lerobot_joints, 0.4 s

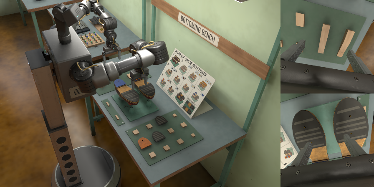R joints 104 12 -112 114 -67 5 98, 446 -88 197, 0 1 -100, -100 -4 0, 81. L joints 104 41 -115 132 -71 -2 -89, 401 269 191, 0 0 -100, -100 -5 0, 108. Torso joints 837. Base. Camera -173 -1308 1315, 34 67 -66, 89 -45 0
{"right_j1.pos": 103.7, "right_j2.pos": 11.8, "right_j3.pos": -111.6, "right_j4.pos": 113.6, "right_j5.pos": -67.3, "right_j6.pos": 4.7, "right_j7.pos": 97.8, "right_grip.pos": 74, "left_j1.pos": 104.1, "left_j2.pos": 40.9, "left_j3.pos": -114.8, "left_j4.pos": 131.6, "left_j5.pos": -71.5, "left_j6.pos": -2.1, "left_j7.pos": -89.4, "left_grip.pos": 98, "t1.pos": 837.5, "forward.pos": 0.0, "left.pos": 0.0, "turn_left.pos": 0.0}

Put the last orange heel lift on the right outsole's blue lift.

{"right_j1.pos": 103.3, "right_j2.pos": 26.1, "right_j3.pos": -116.3, "right_j4.pos": 127.8, "right_j5.pos": -66.6, "right_j6.pos": -2.4, "right_j7.pos": 95.9, "right_grip.pos": 74, "left_j1.pos": 104.1, "left_j2.pos": 41.0, "left_j3.pos": -114.9, "left_j4.pos": 131.6, "left_j5.pos": -71.5, "left_j6.pos": -2.2, "left_j7.pos": -89.4, "left_grip.pos": 98, "t1.pos": 837.6, "forward.pos": 0.0, "left.pos": 0.0, "turn_left.pos": 0.0}
